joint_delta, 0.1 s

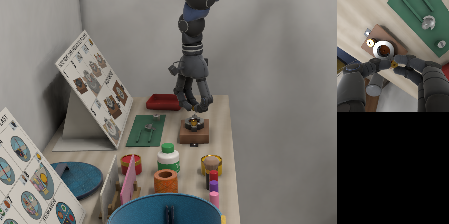R joints 133 44 -139 109 -65 23 -166, 725 -358 869, -1 0 -100, 69 -72 -1, 5, tips 0 -15 158, 15 12 159, -15 13 160. Torso joints 504. Base. Camera 496 1182 1459, 19 -92 -36, -98 -18 -5

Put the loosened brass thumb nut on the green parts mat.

R496509514502490491530496t500503498i500499499m500498499 B500500500
